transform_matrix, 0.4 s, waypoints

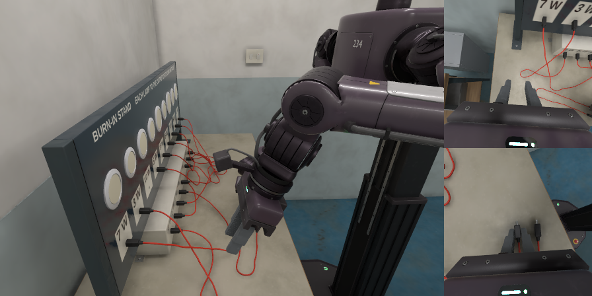R 357 -78 16, -13 -43 -89, -96 29 0, 14. L 466 346 258, 41 0 -91, 0 -100 0, 30. Base. Camera 495 669 596, -3 -90 -43, -100 3 -1
right matrix: -0.260 -0.957 -0.129 0.357 -0.854 0.290 -0.432 -0.078 0.451 -0.002 -0.892 0.016; gripper: 0.014
left matrix: 0.912 -0.001 0.409 0.466 0.000 -1.000 -0.001 0.346 0.409 0.000 -0.912 0.258; gripper: 0.030
base: 0.000 0.000 0.000

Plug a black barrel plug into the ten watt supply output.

right matrix: -0.260 -0.957 -0.127 0.357 -0.855 0.289 -0.431 -0.079 0.449 -0.003 -0.893 0.023; gripper: 0.000
left matrix: 0.909 -0.002 0.417 0.465 -0.002 -1.000 0.000 0.345 0.417 -0.001 -0.909 0.258
base: 0.000 0.000 0.001
